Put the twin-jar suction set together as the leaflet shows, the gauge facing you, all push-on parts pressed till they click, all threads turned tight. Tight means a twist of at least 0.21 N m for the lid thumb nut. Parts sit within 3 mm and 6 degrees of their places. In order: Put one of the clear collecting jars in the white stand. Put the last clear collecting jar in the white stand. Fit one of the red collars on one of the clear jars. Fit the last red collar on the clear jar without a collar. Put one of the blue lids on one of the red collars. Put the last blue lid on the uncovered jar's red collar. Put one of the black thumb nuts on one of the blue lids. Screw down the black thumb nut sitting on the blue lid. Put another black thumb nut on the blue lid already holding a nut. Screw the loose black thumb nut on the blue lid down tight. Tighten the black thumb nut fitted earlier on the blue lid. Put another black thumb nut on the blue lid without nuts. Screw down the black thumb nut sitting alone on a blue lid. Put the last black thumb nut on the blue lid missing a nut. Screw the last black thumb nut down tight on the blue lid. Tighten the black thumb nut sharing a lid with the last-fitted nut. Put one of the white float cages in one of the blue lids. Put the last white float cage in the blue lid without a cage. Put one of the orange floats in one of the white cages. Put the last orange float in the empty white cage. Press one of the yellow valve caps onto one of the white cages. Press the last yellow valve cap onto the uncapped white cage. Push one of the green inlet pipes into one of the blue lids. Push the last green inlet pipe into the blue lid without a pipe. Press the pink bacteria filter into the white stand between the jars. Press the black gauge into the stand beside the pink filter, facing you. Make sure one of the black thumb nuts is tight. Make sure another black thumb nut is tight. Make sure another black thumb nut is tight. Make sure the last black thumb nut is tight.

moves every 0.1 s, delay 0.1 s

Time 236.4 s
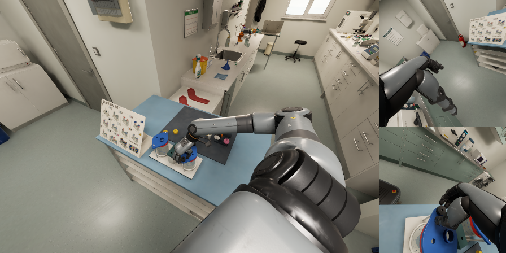C546 R491666351500600500410500456032t517523623i526571624m506571625r487540567e579575326 L355558218501600499562499421096t517513622i529394623m506393625r482393621e407570144 E462545

R500500500500501499500t500504500i500496500m500495500
R500500500500503500500
R500500500500506500500t500504500i500496500m500495500
R500500500500517499500t500503500i500496500m500495500
R501500501500528499500t500503500i500496500m500495500
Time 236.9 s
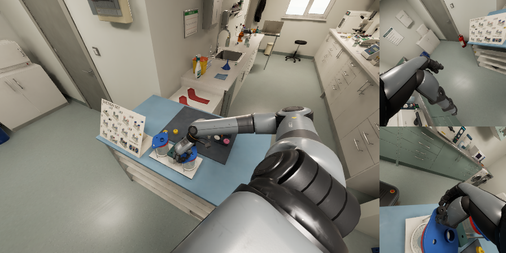C546 R491666351501600500407501463023t517527623i525567624m506566625r487540567e580574326 L355558218501600499562499421096t517513622i529394623m506393625r482393621e407570144 E462545

R500500500501533500500t500503500i500501500m500499500e516495489
R500500498501534501500t500504499i500498499m500498499e519511480
R500500498500533501500t501509498i500495499m500495498r500500497e520529470
R499500498500534501500t502515496i499492498m500492497
R498501498501541501500t503514496r500500497
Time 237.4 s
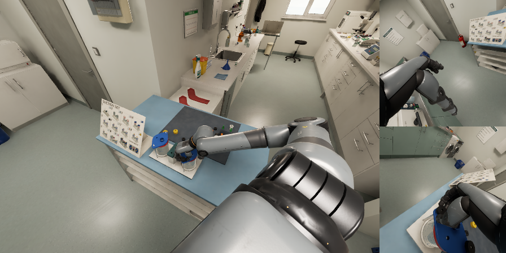C546 R491666351501600499403502524020t516528623i525566624m506564625r487540565e588578318 L355558218501600499562499421096t517513622i529394623m506393625r482393621e407570144 E462545

R498500498501548500500t504515496i499492498m500492497r500500497
R499500499501553500500t504516496i499493499r500500497
R499500499502552500500r500500497
R499500499501540499500r500500497
R499500500501526499500
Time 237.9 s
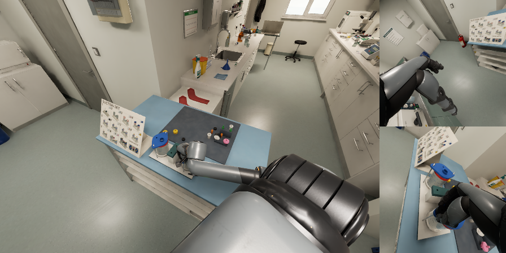C546 R491666351500600499457501590019t516529623i525565625m506563625r487540561e584608292 L355558218501600499562499421096t517513622i529394623m506393625r482393621e407570145 E462545

R499500500501519500500r500501497
R499500500500517500500
R499500500500517499500e482512496
R498500500500519499500r500501499
R498500501500531500500
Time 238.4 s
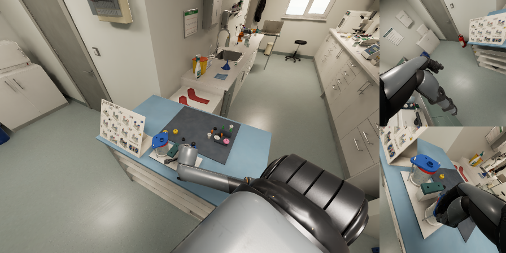C546 R491665351500600500491500600018t516529623i525565625m506563625r487541557e574617286 L355558218500600499562499421096t517513622i529394623m506393625r482393621e407570144 E462545

R499500501500544500500e451521490
R499500501500551499500
R499500501500550499500
R499500501500533499500
R499500501
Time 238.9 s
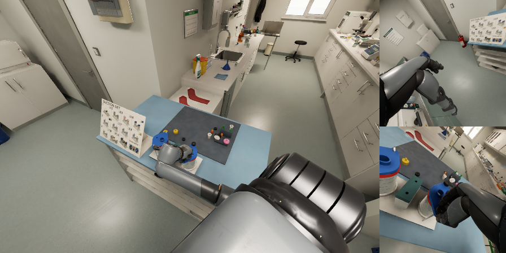C546 R491666351500600500565500576018t516529623i525565625m506562625r487542557e550626281 L355559218501600499562499421096t517513622i529394623m506393625r482393621e407570145 E462545

Rt505516495i499493497r500501500
hold
Rt504513497i499494498m500494498
R499500501500498499500t500505499i500498500m500498499
R499500501500494499500t498500500i500500501m500501500r500499500
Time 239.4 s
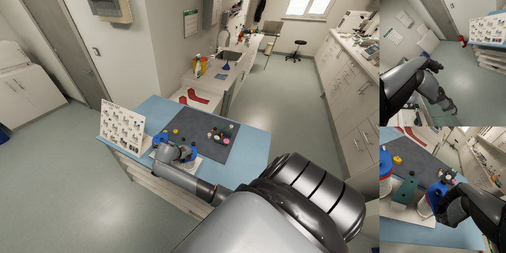C546 R491666351500600500569500573019t517528623i525565624m506562625r486543557e546627281 L355558218501600499562499421096t517513622i529394623m506393625r482393621e407570145 E462545

R499500501499477500500t499499500i500501500m500502500e527496504
R500501501499459500500t499498500i500501500m500502500
R501501500499450500500t500498500i500502500m500502500e558483509
R501500499499448501500t500495500i500505500m500506500r500500501
R501500499499447501500t501495500m500507500r500499505
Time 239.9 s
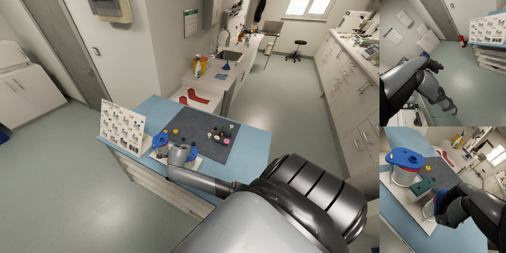C546 R491666351501600500513500599025t516525624i525567625m506566625r487542557e563622283 L355558218501600499562499421096t517513622i529394623m506393625r482393621e407570144 E462545

R500500500499448500500m500505500r500498506e550463523
R500500500499448500500t501500500r500498506
R501500500499448501500t500501500r500499505
R501500500499448501500m500499500r500500504e525441549
R500499501499450501500
